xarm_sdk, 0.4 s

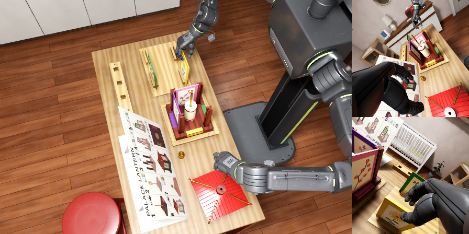R 430 -194 172, 0 17 -98, 100 0 0, 21, tips 12 23 105, 20 56 106, 6 56 105, -8 34 55, -18 33 50. L 462 350 283, 0 0 -100, -37 93 0, 49, tips 13 -8 104, 20 -71 106, 5 -70 105, -8 -34 56, -18 -33 50. Base. Camera 718 598 1296, -13 -42 -90, -96 28 1
right.set_servo_cartesian([430.0, -194.0, 172.2, 179.9, -10.0, 90.2])
right.set_gripper_position(218)
right.move_thumb(12.2, 22.6, 104.9)
right.move_index(20.3, 55.7, 105.6)
right.move_middle(5.6, 56.0, 105.1)
right.move_ring(-8.4, 34.3, 55.1)
right.move_little(-18.0, 33.1, 49.8)
left.set_servo_cartesian([461.7, 349.9, 283.3, 179.9, 0.1, -158.4])
left.set_gripper_position(520)
left.move_thumb(12.8, -8.5, 104.5)
left.move_index(19.6, -70.7, 105.5)
left.move_middle(5.4, -70.2, 105.3)
left.move_ring(-8.2, -33.5, 55.9)
left.move_little(-17.7, -32.5, 50.5)
base.move(0.0, 0.0, 0.0)

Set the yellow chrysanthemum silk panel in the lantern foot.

right.set_servo_cartesian([430.1, -194.4, 151.2, 179.9, -10.0, 90.2])
right.set_gripper_position(214)
right.move_thumb(12.3, 22.6, 104.9)
right.move_index(20.3, 55.8, 105.6)
right.move_middle(4.8, 55.4, 105.8)
right.move_ring(-8.5, 34.3, 55.3)
right.move_little(-17.4, 33.2, 49.3)
left.set_servo_cartesian([461.8, 349.9, 283.3, 179.9, 0.0, -158.4])
left.set_gripper_position(523)
left.move_thumb(12.9, -8.5, 104.5)
left.move_index(19.6, -70.9, 105.5)
left.move_middle(5.5, -69.5, 105.3)
left.move_ring(-8.3, -33.7, 55.7)
left.move_little(-17.5, -32.5, 50.6)
base.move(-0.1, -0.1, 0.0)
